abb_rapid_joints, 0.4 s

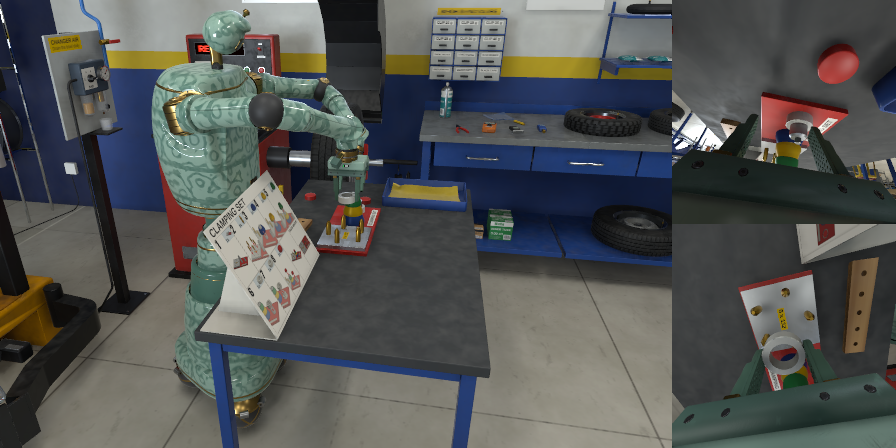R joints 107 24 -116 88 -103 83 -57, 510 -127 153, 0 -1 -100, -100 -5 0, 52. L joints 89 48 -111 98 126 -47 135, 466 149 80, 1 -58 -82, 100 1 1, 70. Torso joints 370. Base. Camera 810 -1551 723, -21 89 -41, 97 23 -1
T_ROB_R: MoveAbsJ [106.8,24.2,-115.6,88.1,-102.5,83.3,-57.0], vmax, fine, tool0;
T_ROB_R: g_MoveTo 51.6;
T_ROB_L: MoveAbsJ [89.3,48.2,-111.3,97.8,125.9,-46.5,134.6], vmax, fine, tool0;
T_ROB_L: g_MoveTo 69.7;
Set_torso [370.5];
Set_base [0.0,0.0,0.0];

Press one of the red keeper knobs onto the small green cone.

T_ROB_R: MoveAbsJ [105.0,13.5,-113.2,81.6,-101.8,84.4,-52.9], vmax, fine, tool0;
T_ROB_R: g_MoveTo 41.6;
T_ROB_L: MoveAbsJ [90.1,60.3,-114.8,112.4,117.5,-43.7,137.5], vmax, fine, tool0;
Set_base [0.0,0.1,0.0];
